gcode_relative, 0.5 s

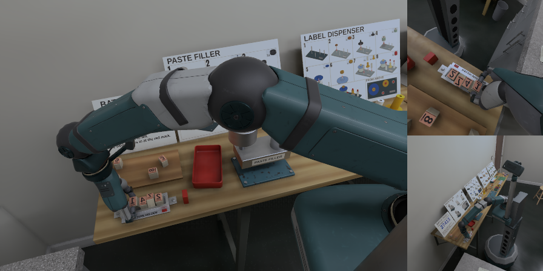R 215 599 43, 58 -3 -81, -81 -15 -57, 0, tips 19 55 116, 24 88 99, 5 41 64. Camera -148 335 576, 75 10 -66, 6 -100 -7

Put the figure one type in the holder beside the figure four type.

G91 G1 X-0.5 Y0.0 Z-7.1
